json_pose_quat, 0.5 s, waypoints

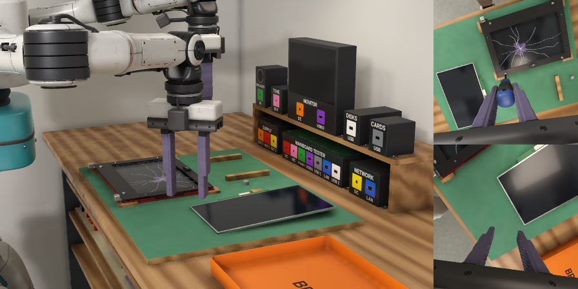R 395 -330 98, 0 0 -100, 82 -57 0, 50. L 499 -86 194, 0 0 -100, 5 100 0, 31. Base. Camera 112 -1463 489, 28 93 -25, 96 -29 -2
{"right": {"position": [0.395, -0.330, 0.098], "rotation": [0.002, -0.885, -0.465, -0.001], "gripper": 0.050}, "left": {"position": [0.499, -0.086, 0.194], "rotation": [0.001, -0.023, -1.000, -0.002], "gripper": 0.031}, "base": [0.000, 0.000, 0.000]}

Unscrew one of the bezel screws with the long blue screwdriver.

{"left": {"position": [0.499, -0.085, 0.187], "rotation": [0.000, 0.304, -0.953, 0.000], "gripper": 0.000}}
